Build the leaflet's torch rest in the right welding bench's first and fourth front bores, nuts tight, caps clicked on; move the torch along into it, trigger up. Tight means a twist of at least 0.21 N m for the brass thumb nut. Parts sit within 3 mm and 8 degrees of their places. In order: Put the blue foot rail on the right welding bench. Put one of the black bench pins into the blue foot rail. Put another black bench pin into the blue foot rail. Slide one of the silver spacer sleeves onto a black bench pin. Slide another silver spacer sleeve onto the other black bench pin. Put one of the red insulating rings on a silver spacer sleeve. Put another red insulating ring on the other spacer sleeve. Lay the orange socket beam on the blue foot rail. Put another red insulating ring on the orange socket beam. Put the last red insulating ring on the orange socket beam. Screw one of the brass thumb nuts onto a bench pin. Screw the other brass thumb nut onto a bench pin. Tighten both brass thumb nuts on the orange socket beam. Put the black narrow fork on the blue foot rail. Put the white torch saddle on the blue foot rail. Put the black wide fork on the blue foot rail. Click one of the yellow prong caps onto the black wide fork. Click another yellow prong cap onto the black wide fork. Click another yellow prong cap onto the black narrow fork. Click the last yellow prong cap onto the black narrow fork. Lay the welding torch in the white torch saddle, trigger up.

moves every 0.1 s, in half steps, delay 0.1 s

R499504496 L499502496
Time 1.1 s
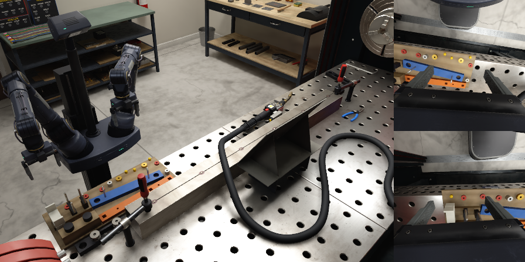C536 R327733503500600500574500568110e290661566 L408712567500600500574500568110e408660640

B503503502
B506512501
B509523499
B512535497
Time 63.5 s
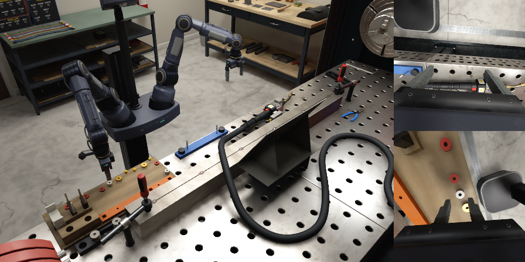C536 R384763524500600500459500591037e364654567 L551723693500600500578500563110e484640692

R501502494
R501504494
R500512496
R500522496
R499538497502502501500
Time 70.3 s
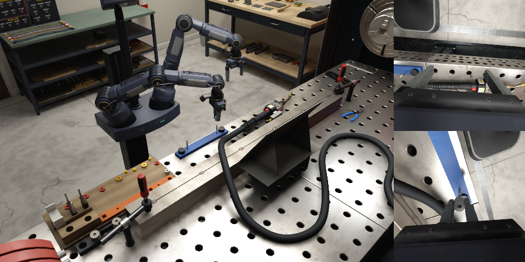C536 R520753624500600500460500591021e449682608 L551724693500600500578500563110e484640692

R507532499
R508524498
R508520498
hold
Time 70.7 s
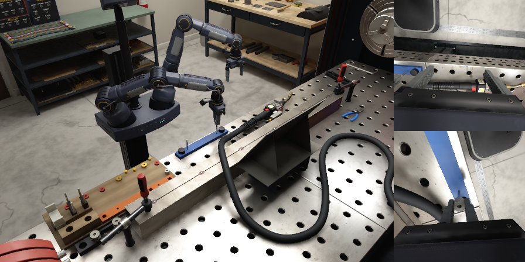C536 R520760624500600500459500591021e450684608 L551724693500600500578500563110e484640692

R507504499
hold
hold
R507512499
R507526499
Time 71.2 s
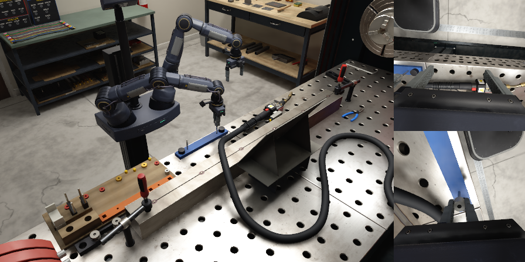C536 R520761624500600500460500591021e450684608 L551724693500600500578500563110e484640692

R508540498
R508546498
R507552499
R507548499
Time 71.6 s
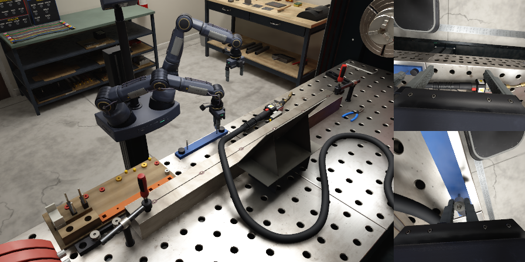C536 R520768624500600500459500591021e452688608 L551724693500600500578500563110e484640692

R507538499
R507528499500498500512
R507516499
R507506499500500500500
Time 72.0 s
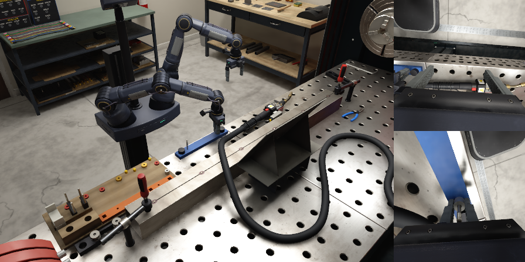C536 R520776624500600500459500591021e453691608 L551724693500600500578500563110e484640692

hold
hold
hold
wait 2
R508488498
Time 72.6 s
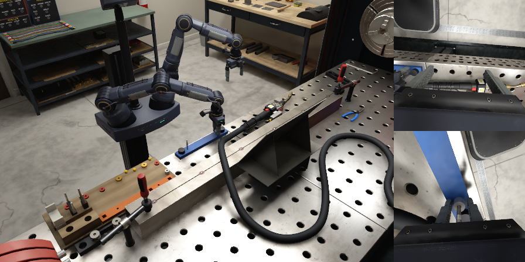C536 R520777624500600500459500591033e453692608 L551724693500600500578500563110e484640692

R508470498
R507446499
R506428497
R493426480500494500500
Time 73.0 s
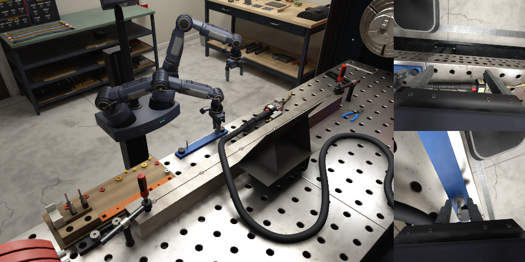C536 R520770624500600500459500591033e452688608 L551724693500600500578500563110e484640692

R476440461502486501500
R459464438501478503500
R446486424499472502500
R439496416500470500500
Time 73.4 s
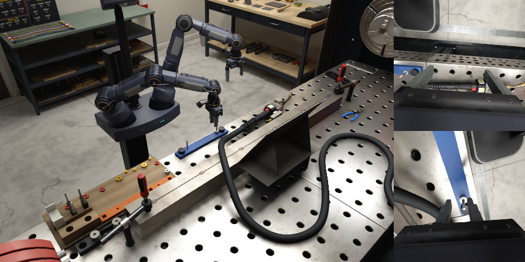C536 R514757617500600500451500587033e445677601 L551724693500600500578500563110e484640692

R439498416500470500500
R439498416499470502500
R437496415501470503500
R437496415502470501500
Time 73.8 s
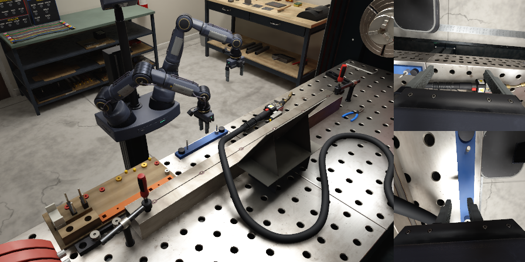C536 R499756599500600500432500574033e434668588 L551724693500600500578500563110e484640692

R439496416500470500503
R438496413500470500500
R441498417499470502500
R438498413499470502500
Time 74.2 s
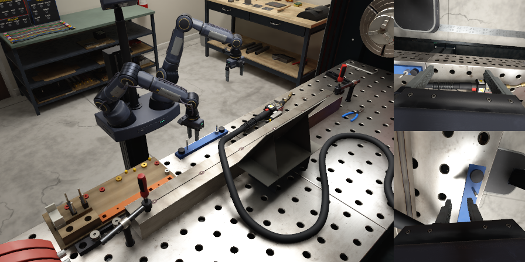C536 R484755581500600500417500556033e421664576 L551724693500600500578500563110e484640692

R439496416500470500500
R440496414500470500500
R440496414500470500500
R439496416502470501500
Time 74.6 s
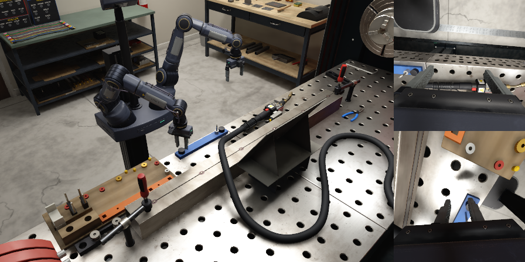C536 R470754563500600500407500536036e408662567 L551724693500600500578500563110e484640692

R440500414499470502500
R448522425499474502500
R463542443500480500500
R479548463
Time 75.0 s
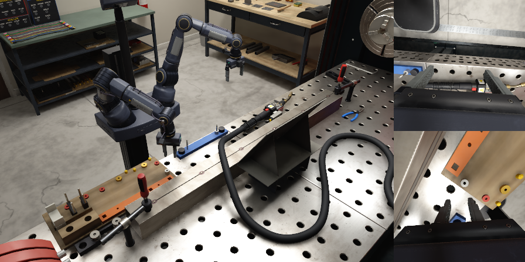C536 R456755547500600500401500515036e397663561 L551724693500600500578500563110e484640692

R497536485
R505520496500500500500
hold
hold
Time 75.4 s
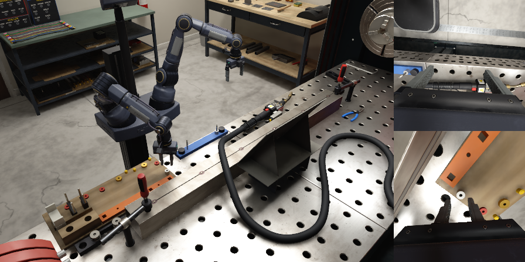C536 R453763543500600500401500510036e397667558 L551723693500600500578500563110e484640692

hold
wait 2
R507500492
hold
hold
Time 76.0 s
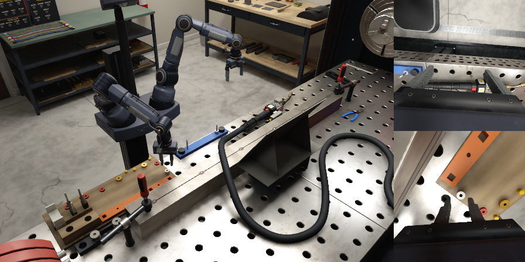C536 R453763543500600500401500511036e397667558 L551723693500600500578500563110e484640692

hold
R503512495
R502524496
R499538497500498500500
R499548497
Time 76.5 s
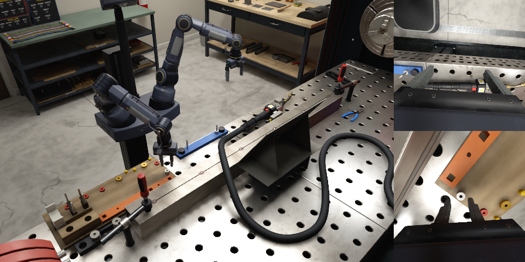C536 R453765543500600500401500511036e397668557 L551723693500600500578500563110e484640692

R502550496
R503544495
R503534495
R505522496
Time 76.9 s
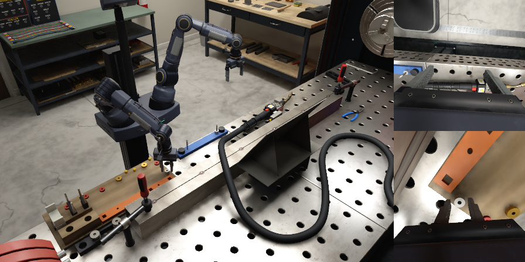C536 R452775543500600500400500510036e400672555 L551723693500600500578500563110e484640692

R506512494
hold
hold
R505502496500500500464
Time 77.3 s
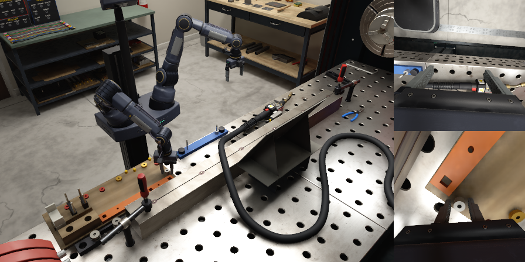C536 R452778543500600500400500510036e401673554 L551723693500600500578500563110e484640692

hold
hold
hold
hold
hold
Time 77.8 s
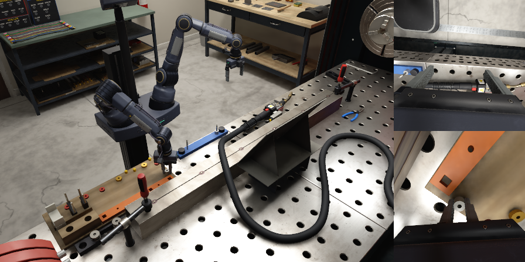C536 R452778544500600500400500510022e401673554 L551723693500600500578500563110e484640692

hold
hold
R506488494
R506470497
R516452516500506500500
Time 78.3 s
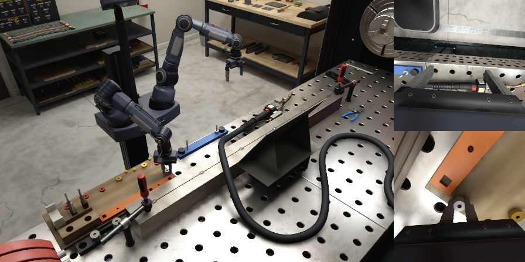C536 R452777543500600500400500510021e400673555 L551723693500600500578500563110e484640692

R527446538502514501500
R541452559501522503500
R548462574500526500500
R552468584500528500500
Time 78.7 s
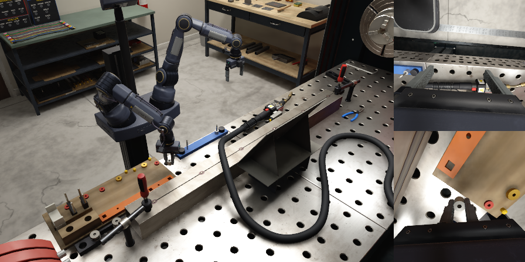C536 R457766552500600500402500519021e401666560 L551723693500600500578500563110e484640692

R550470583502530501500
R552468584502530501500
R552468584500528500500
R550470580500526500500
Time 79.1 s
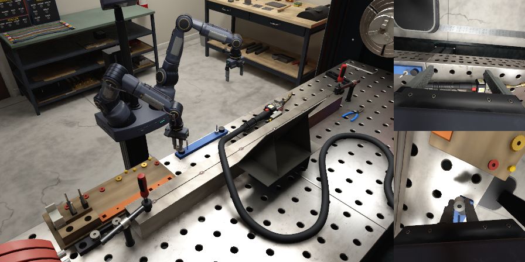C536 R467759571500600500409500541021e409661570 L551723693500600500578500563110e484640692

R545474572502526501500
R535480553503520499500
R524488531501512498500
R515494515
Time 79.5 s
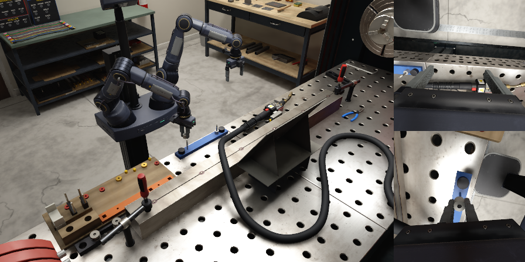C536 R476753587500600500418500557021e415658578 L551724693500600500578500563110e484640692

hold
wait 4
R505502498
hold
hold
